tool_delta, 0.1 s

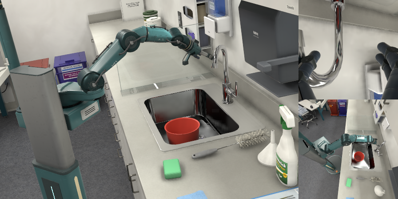R 203 569 1777, 62 65 45, -59 0 81, 85, tips 0 -50 122, 10 49 123, -10 49 123. Camera 847, -5 39 92, 99 13 0

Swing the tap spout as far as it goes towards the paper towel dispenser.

R498485502495499495501t500498500i500500500m500500500
